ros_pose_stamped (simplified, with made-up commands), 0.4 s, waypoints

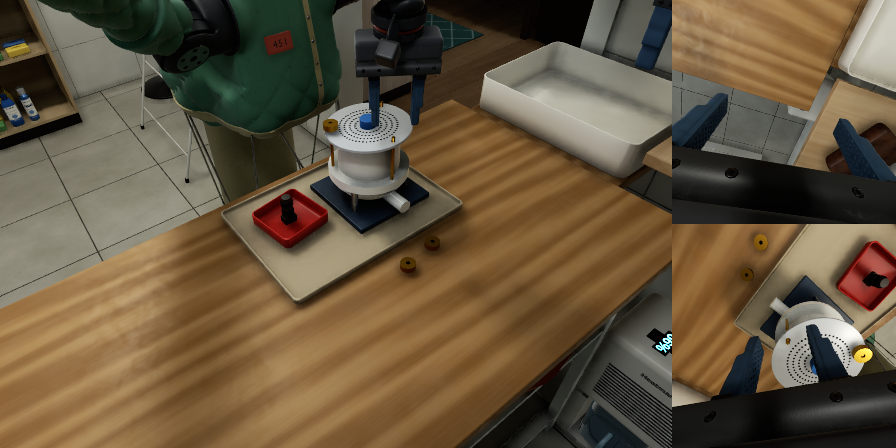R 646 -189 222, -1 1 -100, -67 -74 0, 46. L 886 56 321, 0 0 -100, 0 100 0, 110. Camera 1071 -658 604, -56 46 -69, 67 75 -5
right_pose: {position: {x: 0.6464, y: -0.1887, z: 0.2218}, orientation: {x: -0.933, y: 0.361, z: 0.004, w: 0.002}}
right_gripper: {position: 0.0457}
left_pose: {position: {x: 0.8859, y: 0.0563, z: 0.3207}, orientation: {x: 0.000, y: -1.000, z: -0.001, w: 0.001}}
left_gripper: {position: 0.1100}

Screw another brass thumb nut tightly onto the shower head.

right_pose: {position: {x: 0.7152, y: -0.1786, z: 0.1303}, orientation: {x: -0.998, y: 0.061, z: 0.002, w: 0.005}}
left_pose: {position: {x: 0.8859, y: 0.0552, z: 0.3209}, orientation: {x: 0.000, y: -1.000, z: -0.001, w: 0.001}}
